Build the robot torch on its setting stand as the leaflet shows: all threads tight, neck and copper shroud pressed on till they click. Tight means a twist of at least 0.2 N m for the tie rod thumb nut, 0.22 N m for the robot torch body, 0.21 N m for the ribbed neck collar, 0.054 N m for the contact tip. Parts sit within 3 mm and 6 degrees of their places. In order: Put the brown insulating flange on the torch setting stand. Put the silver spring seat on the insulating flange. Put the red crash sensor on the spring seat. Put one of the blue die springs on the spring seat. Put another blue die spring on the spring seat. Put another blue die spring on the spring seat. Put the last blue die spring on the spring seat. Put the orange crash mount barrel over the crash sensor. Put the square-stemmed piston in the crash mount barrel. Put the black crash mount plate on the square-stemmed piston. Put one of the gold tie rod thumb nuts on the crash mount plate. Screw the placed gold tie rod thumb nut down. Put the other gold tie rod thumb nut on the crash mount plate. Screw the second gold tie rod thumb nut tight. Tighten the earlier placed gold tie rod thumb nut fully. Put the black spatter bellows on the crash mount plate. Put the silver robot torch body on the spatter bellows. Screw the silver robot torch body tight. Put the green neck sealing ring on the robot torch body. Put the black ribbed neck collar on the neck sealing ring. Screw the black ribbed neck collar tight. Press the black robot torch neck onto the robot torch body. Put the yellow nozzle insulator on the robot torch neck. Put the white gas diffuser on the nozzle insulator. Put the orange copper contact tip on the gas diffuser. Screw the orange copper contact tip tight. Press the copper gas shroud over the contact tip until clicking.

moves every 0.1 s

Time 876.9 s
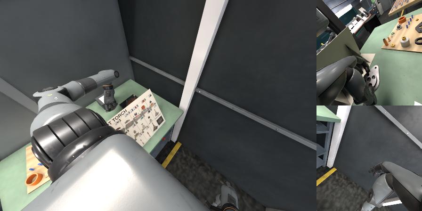C551 R577678244500600500564500577096t517487622i529606623m506607625r482607621e521603151 L415654368500600499480501598023t517480609i526426609m506455564r486458557e406573313 E540552

B560500499
B555500499
B549500499
B543500499
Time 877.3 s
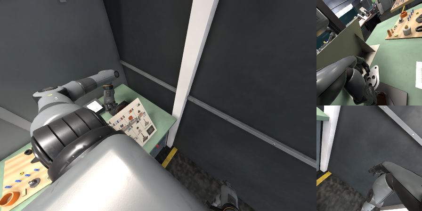C551 R577678244500600500564500577096t517487622i529606623m506607625r482607621e521603151 L415654367500600499480501598023t517480609i526426609m506455564r486458557e406573312 E540552

B537500499
B530500499
B522500500
B515500500
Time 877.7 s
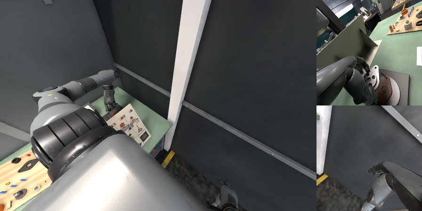C551 R577678243500600500564500577096t517487622i529606623m506607625r482607621e521603150 L415654367500600499480501598023t517480609i526426609m506455564r486458557e405573312 E540552

B507500500
hold
hold
L496502498
